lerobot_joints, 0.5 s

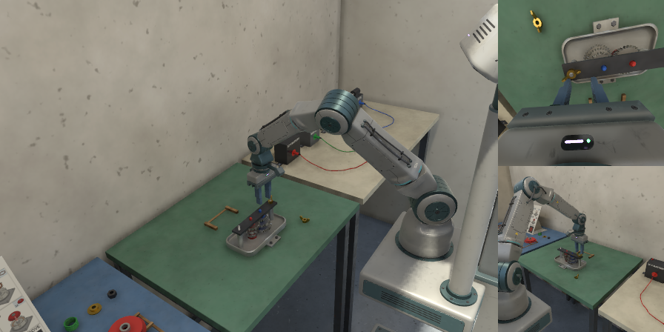R joints -32 40 -33 95 27 53 -7, 599 83 111, 1 1 -100, 9 100 1, 37. Torso joints 559. Base. Camera -164 1069 970, 55 -67 -50, -79 -60 -7
{"j1.pos": -31.9, "j2.pos": 40.4, "j3.pos": -33.5, "j4.pos": 94.8, "j5.pos": 27.2, "j6.pos": 52.6, "j7.pos": -7.0, "grip.pos": 34, "t1.pos": 559.0, "forward.pos": 0.0, "left.pos": 0.0, "turn_left.pos": 0.0}

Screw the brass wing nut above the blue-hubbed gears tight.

{"j1.pos": -32.1, "j2.pos": 38.1, "j3.pos": -33.3, "j4.pos": 99.0, "j5.pos": 26.2, "j6.pos": 50.6, "j7.pos": -9.5, "grip.pos": 34, "t1.pos": 559.0, "forward.pos": -0.1, "left.pos": 0.0, "turn_left.pos": 0.0}
